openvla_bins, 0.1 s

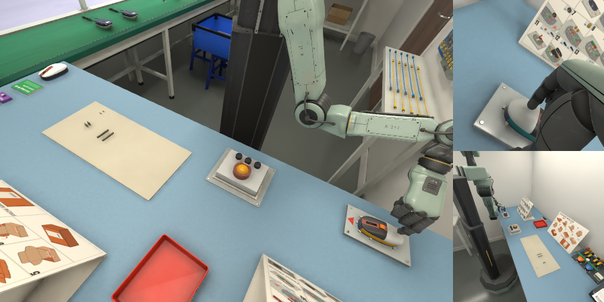R 519 196 623, -4 66 75, -47 65 -60, 43, tips 19 13 149, 20 98 150, 8 53 90, -14 48 80. Base. Camera 621, 11 -64 -76

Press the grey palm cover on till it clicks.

130 123 121 128 128 128 103 129 126 128 128 130 128 128 128 128 128 128 128 128 128 128
